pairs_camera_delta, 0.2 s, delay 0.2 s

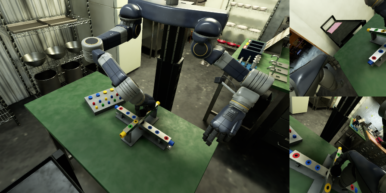R -11 75 766, -7 77 64, 65 -46 61, 33, tips 14 22 124, 24 68 125, 7 70 125, -10 40 66, -21 39 59. L 247 148 579, -7 76 64, 75 -38 54, 37, tips 15 -21 125, 23 -72 125, 6 -73 125, -10 -40 66, -21 -39 59. Base. Camera 1527, 6 -77 -64

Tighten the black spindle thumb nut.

R: position x=-1 y=+0 z=+0 rotation rx=-3.0 ry=+33.7 rz=+28.4 grip=-17 thumb thumb_x=+2 thumb_y=+23 thumb_z=-6 index index_x=-2 index_y=-12 index_z=-3 middle middle_x=-1 middle_y=-12 middle_z=-4 ring ring_x=+0 ring_y=+0 ring_z=-4 little little_x=+1 little_y=+1 little_z=-5 | L: position x=+0 y=+0 z=+0 rotation rx=+0.0 ry=+0.0 rz=-0.1 thumb thumb_x=+0 thumb_y=+1 thumb_z=+0 index index_x=+0 index_y=+0 index_z=+0 middle middle_x=+0 middle_y=+0 middle_z=+0 ring ring_x=+0 ring_y=+0 ring_z=+0 little little_x=+0 little_y=+0 little_z=+0 | base forward=+0 left=+0 turn_left=+0.0
